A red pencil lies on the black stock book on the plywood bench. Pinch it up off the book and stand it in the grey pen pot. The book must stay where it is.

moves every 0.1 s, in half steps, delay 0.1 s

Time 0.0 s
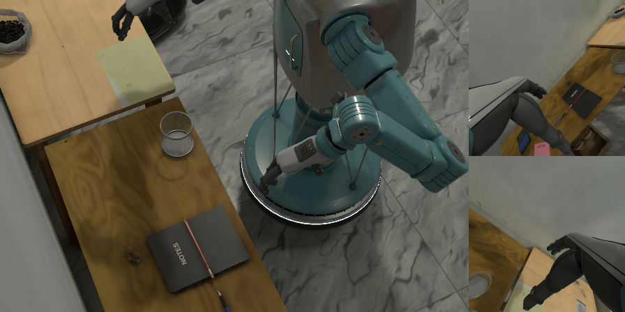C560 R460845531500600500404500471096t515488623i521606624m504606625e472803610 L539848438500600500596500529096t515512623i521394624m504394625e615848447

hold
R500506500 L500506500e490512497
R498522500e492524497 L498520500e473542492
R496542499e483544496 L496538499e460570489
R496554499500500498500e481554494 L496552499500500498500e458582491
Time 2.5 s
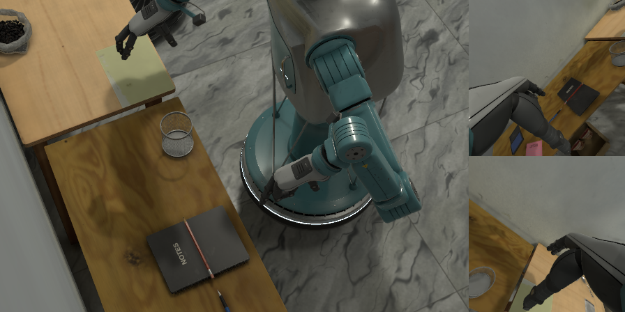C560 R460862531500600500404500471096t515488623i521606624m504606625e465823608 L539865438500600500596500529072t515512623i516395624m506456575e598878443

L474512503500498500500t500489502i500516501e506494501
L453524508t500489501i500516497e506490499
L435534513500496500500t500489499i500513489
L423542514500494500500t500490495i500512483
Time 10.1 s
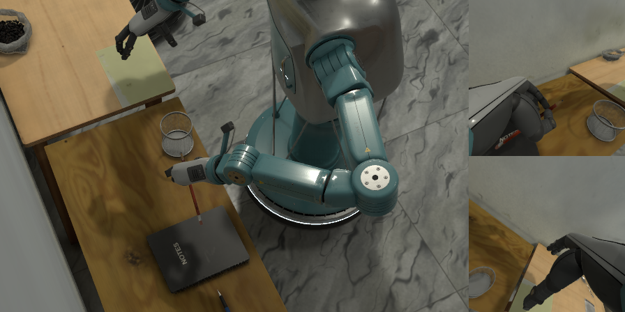C560 R460862531500600500404500471096t515488623i521606624m504606625e465822609 L481899474485582556595496532000t517463606i519446608m506456567e581849433

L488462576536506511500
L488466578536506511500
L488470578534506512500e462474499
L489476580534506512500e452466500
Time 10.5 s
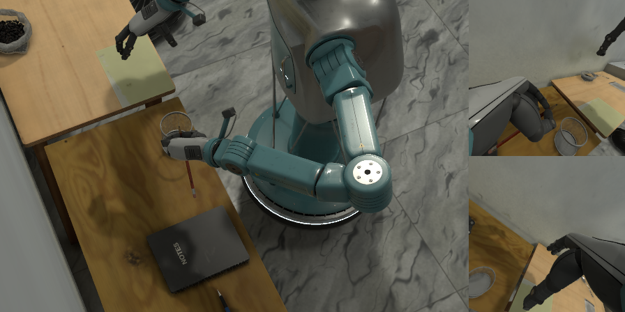C560 R460862531500600500404500471096t515488623i521606624m504606625e465822609 L479890491482563575596496527000t517463606i519446608m506456567e576843433

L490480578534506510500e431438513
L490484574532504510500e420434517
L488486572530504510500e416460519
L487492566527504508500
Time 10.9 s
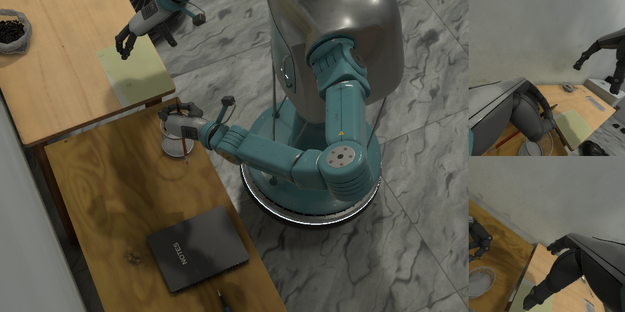C560 R460862531500600500404500471096t515488623i521606624m504606625e465822609 L476884508481542589598498522000t517463606i519446608m506456567e562832435

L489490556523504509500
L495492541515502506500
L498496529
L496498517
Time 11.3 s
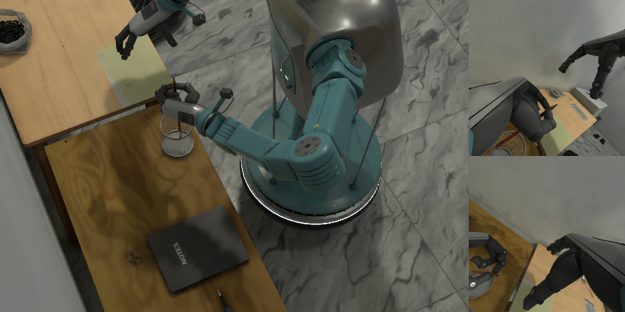C560 R460862531500600500404500471096t515488623i521606624m504606625e465822608 L474882520482527595598500519000t517463606i519446608m506456567e549831438

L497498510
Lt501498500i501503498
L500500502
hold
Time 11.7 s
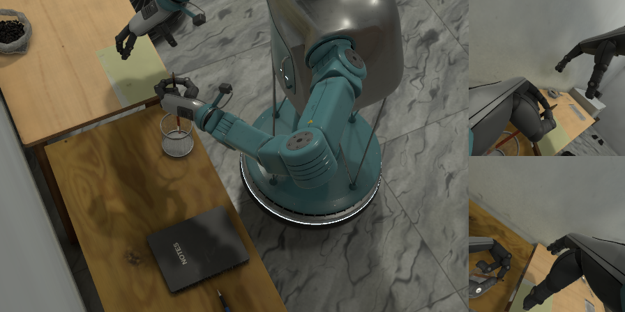C560 R460862531500600500404500471096t515488623i521606624m504606625e465822608 L474881523482526595598500519000t517463606i519446608m506456567e545830439

hold
L493506509
L486516516
L488534514
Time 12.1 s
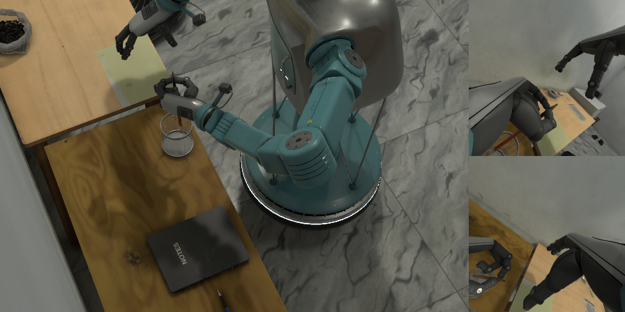C560 R460862530500600500404500471096t515488623i521606624m504606625e465822609 L473882523482526595598500519000t518463606i519447607m506456567e544830440

L495550505
L500562500
L500566500
L500562500
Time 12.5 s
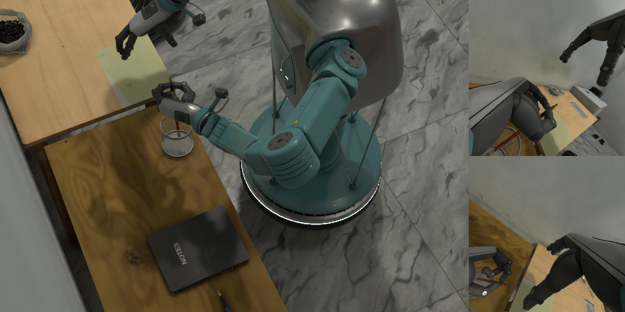C560 R460862530500600500404500471096t515488623i521606624m504606625e465822608 L472891525482526595598500519000t518463606i519447607m506456567e536835441

L500554500
L500542500
L500532500
L500522500
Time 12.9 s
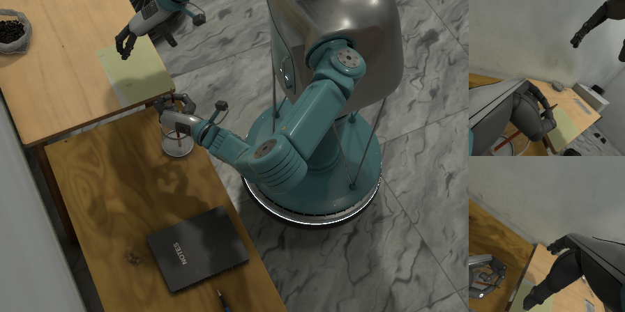C560 R460862531500600500404500471096t515488623i521606624m504606625e465822608 L472903525482526595598500519000t518463606i519447607m506456567e531843442

L500514500
L500508500
hold
hold
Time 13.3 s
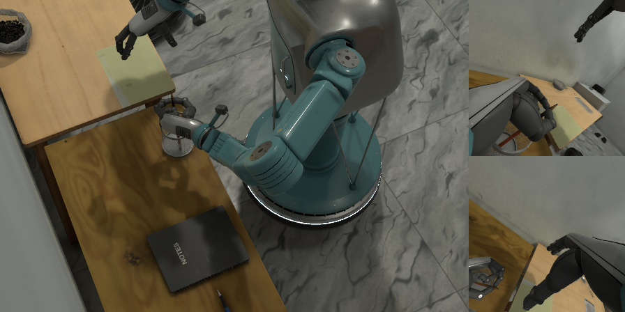C560 R460862531500600500404500471096t515488623i521606624m504606625e465822608 L472906525482526595598500519000t518463606i519447607m506456567e530845443

hold
Lt500499499i500501499
Lt501500500i500501500
Lt500501500i500499500
Lt500502500i500498500
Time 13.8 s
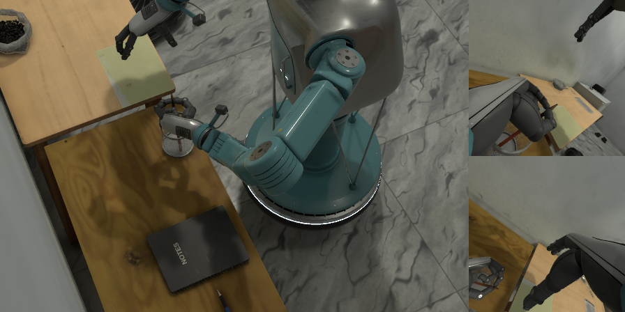C560 R460862531500600500404500471096t515488623i521606624m504606625e465822608 L472907525482526595598500519000t518463606i519446608m506456567e530845443

Lt500502500i500497500
Li500497500m500500501
Lt499500500i499497500m500500504
Lm500500506
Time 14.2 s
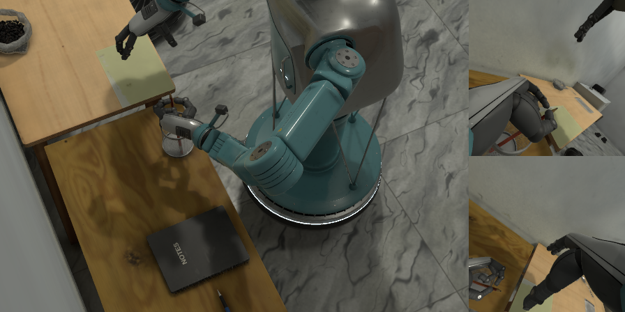C560 R460862531500600500404500471096t515488623i521606624m504606625e465822608 L472907525482526595598500519000t518465606i519443608m506456567e530845443

L502500498t500504501i499494500
L501498496t500509500i499489500m500500502
L503496490t499515500i498485500m500500502
L503492479t498514500i498486500m500500502
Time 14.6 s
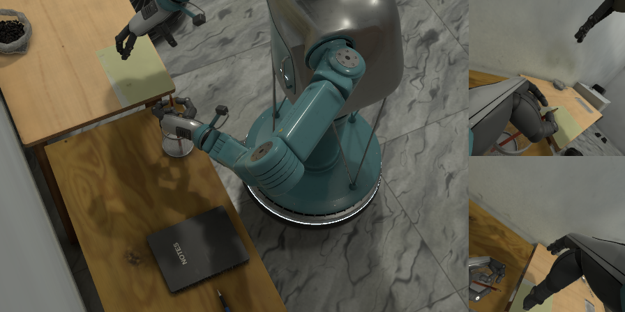C560 R460862531500600500404500471096t515488623i521606624m504606625e465822608 L472906525482526595598500519010t518470606i518435608m506456572e530845443

L507486465t498510501
L510476452t499505500
L511464446
L511452444
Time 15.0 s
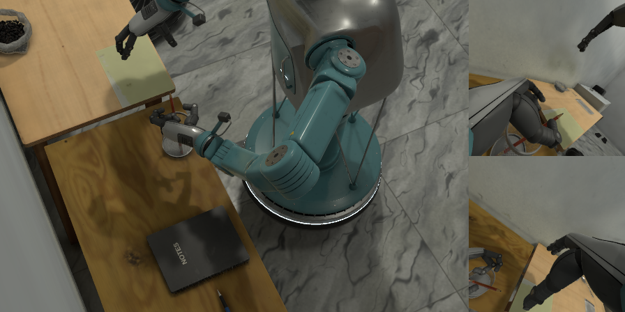C560 R460862531500600500404500471096t515488623i521606624m504606625e465822608 L473902516482526595598500519027t516482607i516424608m506456574e538842439

L509450448
L507454459
L504462471
L503470479
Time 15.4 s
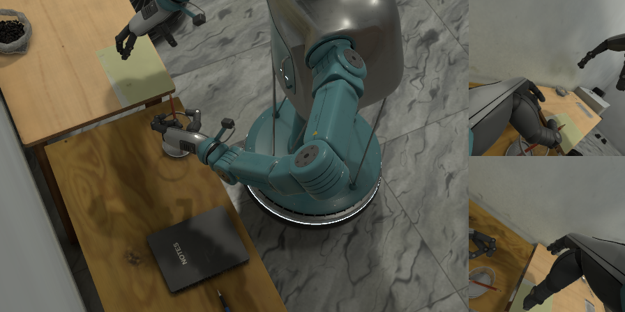C560 R460862531500600500404500471096t515488623i521606624m504606625e465822609 L475892507482526595598500519028t516483606i516424608m506456574e551836436

L502482488
L501492496
hold
L500500500
